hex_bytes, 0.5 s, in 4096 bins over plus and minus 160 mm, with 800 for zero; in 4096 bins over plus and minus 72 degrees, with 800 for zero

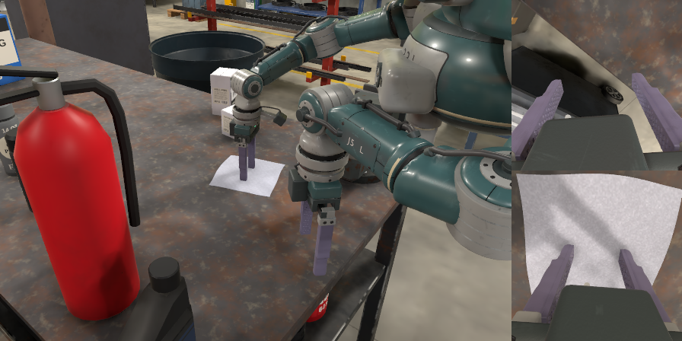R -18 547 888, 0 100 0, 31 0 95, 52. L 90 429 472, 0 100 0, -13 0 99, 80. Camera 1440, 0 53 85, 100 -1 0

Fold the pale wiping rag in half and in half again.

7F980480080180780097F800800800800800800000
